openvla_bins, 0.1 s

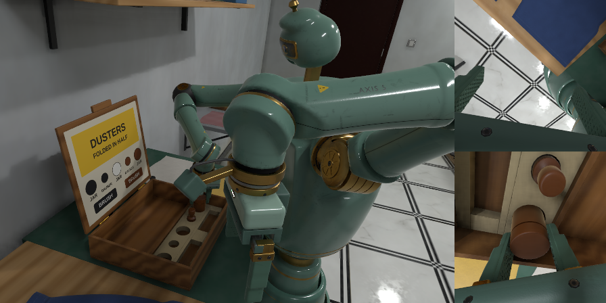R -93 161 1081, -14 76 64, -98 0 -22, 41. L 21 147 448, -10 90 43, -20 -44 88, 110. Base. Camera 688, 10 -90 -43

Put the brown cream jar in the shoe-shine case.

128 130 129 128 128 128 72 128 128 128 128 128 128 255 128 128 128
